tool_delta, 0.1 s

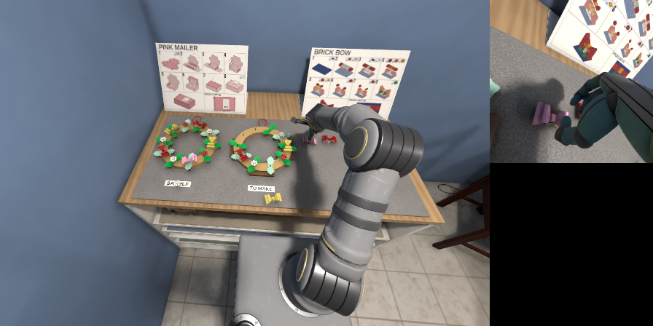R 286 595 566, 0 100 1, 59 0 80, 11, tips 14 23 91, 15 56 91, 6 37 62. Base. Camera 1503, 0 81 58, 100 0 0

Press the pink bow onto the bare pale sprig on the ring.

R500500500500500497499t500500500i500500500m500500500 B500500500
